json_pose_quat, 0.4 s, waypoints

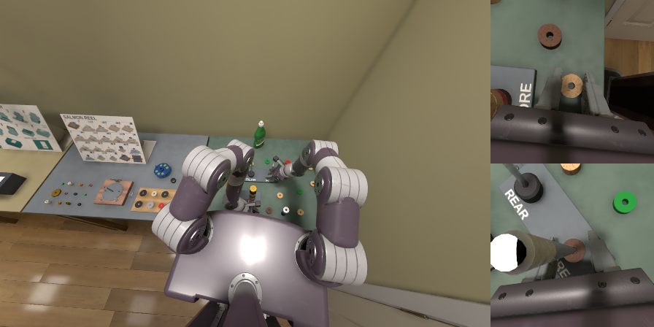R 486 -50 32, 20 54 -82, 94 -34 1, 47. L 231 -9 20, 1 -58 -82, -100 0 -1, 31. Base. Camera 10 12 914, 51 10 -86, 18 -98 0
{"right": {"position": [0.486, -0.050, 0.032], "rotation": [0.170, -0.780, -0.549, -0.248], "gripper": 0.047}, "left": {"position": [0.231, -0.009, 0.020], "rotation": [0.211, 0.674, -0.673, 0.218], "gripper": 0.031}, "base": [0.000, 0.000, 0.000]}

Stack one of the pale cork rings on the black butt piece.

{"right": {"position": [0.484, -0.054, 0.035], "rotation": [0.169, -0.780, -0.549, -0.248]}, "left": {"position": [0.231, -0.008, 0.025], "rotation": [0.212, 0.675, -0.673, 0.216], "gripper": 0.029}}
